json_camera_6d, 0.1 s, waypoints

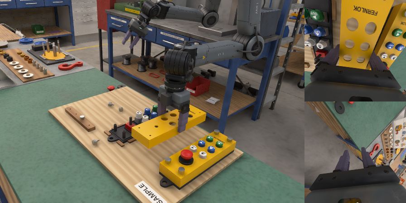R -128 -300 1370, -57 77 30, -78 -38 -50, 38. L 64 68 876, -5 89 46, 67 37 -65, 84. Base. Camera 565, 5 -88 -47
{"right": {"position": [-0.128, -0.300, 1.370], "rotation": [0.270, 0.515, -0.813, -0.778, -0.382, -0.500], "gripper": 0.038}, "left": {"position": [0.064, 0.068, 0.876], "rotation": [0.743, -0.271, 0.612, 0.667, 0.372, -0.645], "gripper": 0.084}, "base": [0.000, 0.000, 0.000]}

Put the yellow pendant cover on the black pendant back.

{"right": {"position": [-0.128, -0.300, 1.370], "rotation": [0.270, 0.515, -0.813, -0.777, -0.382, -0.500], "gripper": 0.038}, "left": {"position": [0.045, 0.025, 0.864], "rotation": [0.738, -0.192, 0.647, 0.663, 0.386, -0.642], "gripper": 0.074}, "base": [0.000, 0.000, 0.000]}
